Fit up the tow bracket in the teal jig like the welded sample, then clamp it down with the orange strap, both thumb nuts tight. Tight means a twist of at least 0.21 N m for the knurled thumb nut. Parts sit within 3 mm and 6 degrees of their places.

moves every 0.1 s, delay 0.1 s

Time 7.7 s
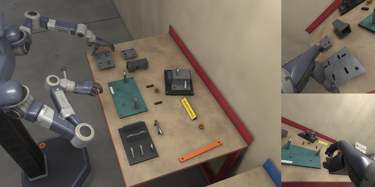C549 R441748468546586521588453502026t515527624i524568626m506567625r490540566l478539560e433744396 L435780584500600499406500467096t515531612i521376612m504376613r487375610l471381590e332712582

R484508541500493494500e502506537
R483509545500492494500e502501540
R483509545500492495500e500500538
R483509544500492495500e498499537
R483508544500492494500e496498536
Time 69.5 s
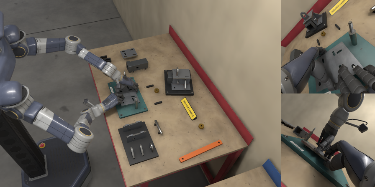C549 R471789486558566547551425542009t515532625i524556625m506557625r490543556l478541551e436734384 L479791501488599496407487465096t515519618i520387619m504383619r487389619l472392600e398729542

hold
Li501500500
Li501500500
Li500500499
Li499500500
hold
Rt502517495i499495498 Lt500497500
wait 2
R500501500t501513496i499496498m500495498
R500500500t500504499i500499500m500498500 Lt500498501
R499498500t500499500i500501500m500501500
R499497500t500498500i500502500m500502500
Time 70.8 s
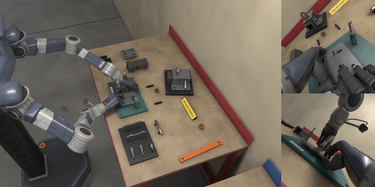C549 R471789486558566547552425542010t515531625i524556625m506556625r490543556l478541551e436734384 L479791501488599496407487465096t515518618i520386619m504383619r487388618l472392600e398729542

R499496500t500497500i500504500m500504500 Lt500498501
R498496500t500496500i500505500m500505500 Lr501509503
Rt499495499i500508500m500507500r500498503l500499501
R497498499r500499503l501498506
R497498498r500498507
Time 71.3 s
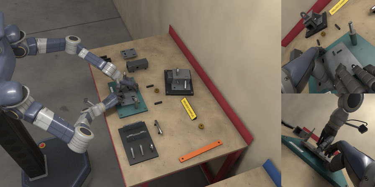C549 R471788486558567547552426542022t515526624i524563625m506563625r490542558l478541552e436733384 L479791501488599496407487465096t515519619i520386619m504383619r487388619l472392600e398729542

R497499498r500500504l500499503
R497499499i499500500r500500504l500500502
R497499499t500502500r500500502l500500502
R496499499t500503500r500500502 Lt500499500
R496499498t500504500r500500502e501497500 Lt500501499
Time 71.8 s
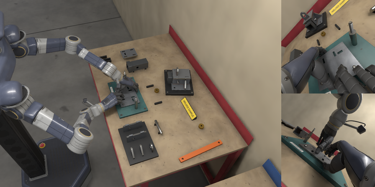C549 R470787485558567547552426542026t515525624i523566625m506565625r490541564l478539558e436733383 L479791501488599496407487465096t516517619i520387619m504383619r488389619l472392600e398729542

R493498496l501500501e501496499 Lt500502499r500508502
R491497495r500499501
R492497495r500499501 Lt500501500
R493497496
Lr500507502
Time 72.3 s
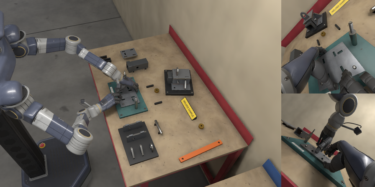C549 R466786482558567547552426542022t515528624i523566625m506565625r490540566l479539559e435732381 L479791501488599496407487465096t515519618i520387619m504383619r488389619l472392600e398728542

R498500499
hold
hold
Lr499507502
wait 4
R498500501
Lr500506502
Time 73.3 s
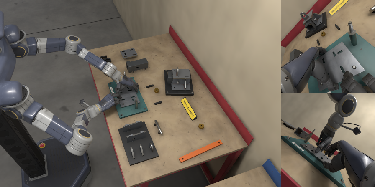C549 R466787482558567547552426542022t515528624i523566625m506565625r490540566l479539559e435732381 L479791501488599496407487465096t516519618i520387619m504383619r487389619l472392600e398728542

hold
hold
R499499500 Lr501506502
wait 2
R495494496 L498496500
R490487491 L498490500
R484480487501504499500 L497481500e502491503
R480473486501509497500 L495473502500501499500r499500500e500487508
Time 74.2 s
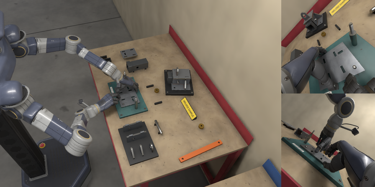C549 R464784480557567547552426542022t515528624i523566625m506565625r490540566l479539559e435731378 L479789501487599496407487465096t516519618i520387619m504383619r488392620l472392600e398728543

R480471490502517496500 L490468507502505496500t500502500i501499500r500491496l500496497e493488518
R482471496502524497500 L484465510503509492500t500502499i501499499r500490496e485489528
R487471499501526501500 L477464514503512489500t500502499i501499499m500501500l500496497e477490535
R494472499499526507500 L474464516504514488500r500497498l499497497
R502474498498523515500e493527536 L477470514505516489500i500499500
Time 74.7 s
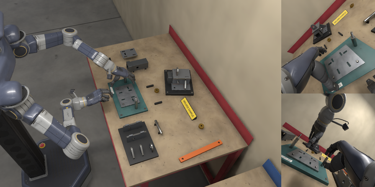C549 R455768475572564527561423520022t515528624i523566625m506565625r490540566l479539559e429744383 L473771505499600500403499477096t516521618i521386619m504384619r488385617l473389598e392721555

R508476497498519521500e498516532 L484477511506518491500
R514478493499513525500e501506523 L493488507507520493500r500499500l499497498
R518479488501508527500e505498513 L500496503508522495500
R519479481503504527500e505494501 L504500501509522496500
R517480474505501527500e503494491 L505502501509522495500l500499499
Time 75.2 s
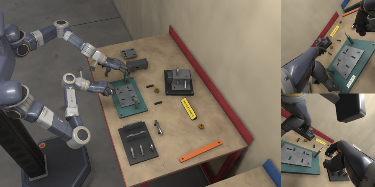C549 R461755470539592504592461499022t515528624i523566625m506565625r490540566l479539559e429750397 L467761511518598511403516519096t516521617i521385619m504384619r487383616l472387596e378717569

R515482465508498524500e497497479 L505503501510522495500
R512483458510496521500 L504502501510523496500
R508486451510494516500 L504502502509523496500
R504490447510494512500 L504503502509523495500e498486503
R501495447509494508500 L504503502510523495500
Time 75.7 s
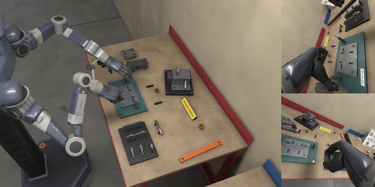C549 R466747451502598518600498502022t515528624i523566625m506565625r490540566l479539559e425751385 L470763512531593517420517557096t516521617i521385619m504384619r487383616l472388597e376712571

R499499448507494505500 L505502503510522496500
R498502448505495503500 L505502503509522496500
R497505448504495501500e469510481 L505502502509523495500
R496508448502495500500 L504503502509523495500
R496511448500496499500 L503503502509521496500
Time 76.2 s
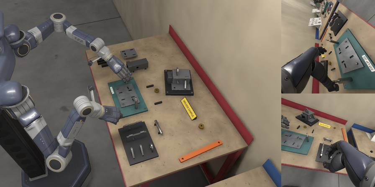C549 R466747422490595531599506513022t515528624i523566625m506565625r490540566l479539559e407758372 L474764513547587517453508588096t516521617i521385619m504384619r487383616l472388597e376710571

R497513450498496499500 L502501502507515497500
R497515451496496498500 L501501501504510498500
R497517452495497497500 L500500501502505499500
R497518453494498497500e480503494
R497519453493498498500
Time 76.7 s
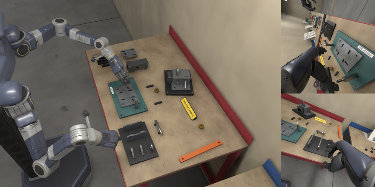C549 R465756391492596525598503520022t515528624i523566625m506565625r490540566l479539559e391763367 L476765514555583513477500597096t516521617i521385619m504384619r487383616l472388597e377716570

R497520454492498497500
R498522455491499497500 L499500500
R498523455491499497500
R498523456490499497500
R498521459490499497500
